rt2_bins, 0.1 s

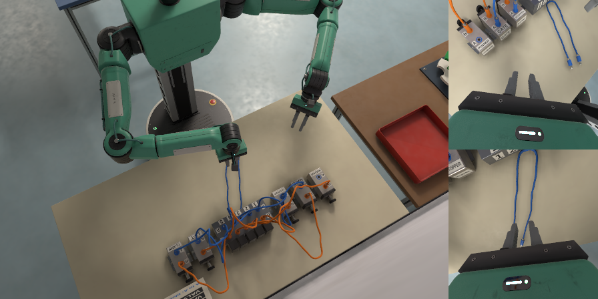R 600 -34 134, 6 1 -100, -16 -99 -2, 24. L 596 274 152, 34 -47 -82, -81 -58 0, 24. Base. Camera 1056 -305 1389, -37 20 -91, 47 88 -1

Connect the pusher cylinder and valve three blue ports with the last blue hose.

0 111 134 125 134 152 112 198 111 137 133 136 132 115 199 128 128 128
